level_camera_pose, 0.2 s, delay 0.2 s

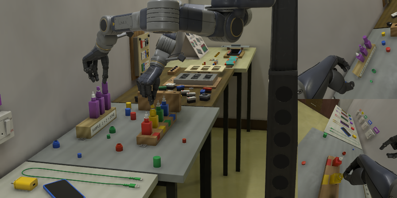R -9 440 1595, -2 100 -1, -66 -2 -75, 0, tips 12 42 124, 18 49 125, 6 44 64, -10 41 57, -22 41 52. L -198 333 1556, 0 100 0, 69 0 -72, 39, tips 15 -20 125, 24 -74 125, 6 -74 125, -10 -40 66, -22 -39 60. Base. Camera 576, -1 26 97, 100 4 0
R498610649498600499434498425000t500500500i500500500m500500500r500500500l500500500 L450583639500600500569500428039t500500500i500500500m500500500r500500500l500500500 B500500500

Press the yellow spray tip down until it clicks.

R498614649500600500434500425000t506524490i504478489m500501499r499501499l500501498 L450584639500600500569500428038m500501500l500500499
